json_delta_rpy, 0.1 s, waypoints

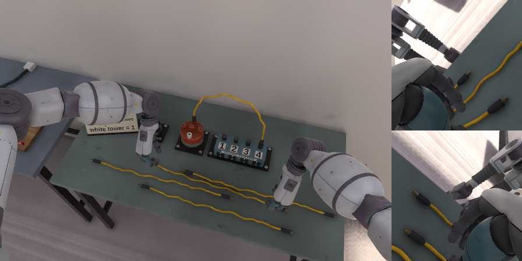R 623 -316 93, 19 26 -95, -98 13 -16, 20, tips 22 38 154, 34 78 155, 9 78 155. L 664 172 91, 14 -28 -95, 99 -5 16, 21, tips 21 -37 153, 34 -78 155, 9 -78 154. Camera 143 -172 1149, 53 17 -83, 29 -96 -2

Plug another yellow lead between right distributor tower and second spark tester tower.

{"right": {"position": {"x": -3.6, "y": -2.3, "z": -17.3}, "rotation": {"roll": -7.3, "pitch": 6.1, "yaw": 0.9}, "thumb": {"thumb_x": 0.2, "thumb_y": 0.5, "thumb_z": 0.0}}, "left": {"position": {"x": -3.7, "y": 6.1, "z": -16.6}, "rotation": {"roll": 8.2, "pitch": 4.2, "yaw": -0.7}, "thumb": {"thumb_x": 0.1, "thumb_y": 0.0, "thumb_z": 0.0}}}
